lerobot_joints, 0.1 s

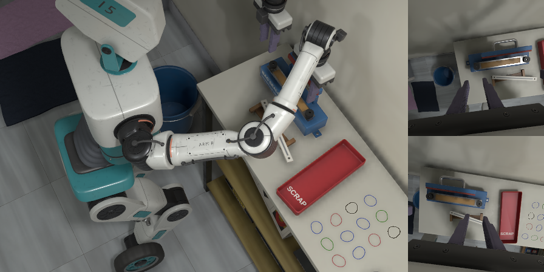R joints 109 28 -79 63 -84 115 30, 544 -218 201, 1 0 -100, 13 -99 0, 37. L joints 111 -4 -80 45 100 -111 -119, 517 -16 200, 0 0 -100, 13 -99 0, 37. Torso joints 260. Base. Camera -54 -970 1620, 17 45 -88, 93 -37 -1
{"right_j1.pos": 109.1, "right_j2.pos": 27.9, "right_j3.pos": -79.4, "right_j4.pos": 62.8, "right_j5.pos": -83.5, "right_j6.pos": 114.8, "right_j7.pos": 30.2, "right_grip.pos": 29, "left_j1.pos": 111.4, "left_j2.pos": -4.5, "left_j3.pos": -80.0, "left_j4.pos": 45.3, "left_j5.pos": 100.2, "left_j6.pos": -110.5, "left_j7.pos": -119.1, "left_grip.pos": 29, "t1.pos": 260.4, "forward.pos": 0.0, "left.pos": 0.0, "turn_left.pos": 0.0}

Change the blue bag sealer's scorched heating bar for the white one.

{"right_j1.pos": 109.1, "right_j2.pos": 27.7, "right_j3.pos": -79.4, "right_j4.pos": 62.2, "right_j5.pos": -83.7, "right_j6.pos": 114.7, "right_j7.pos": 31.3, "right_grip.pos": 29, "left_j1.pos": 111.4, "left_j2.pos": -4.7, "left_j3.pos": -80.0, "left_j4.pos": 44.7, "left_j5.pos": 100.1, "left_j6.pos": -110.5, "left_j7.pos": -119.9, "left_grip.pos": 29, "t1.pos": 260.3, "forward.pos": 0.1, "left.pos": -0.1, "turn_left.pos": 0.0}
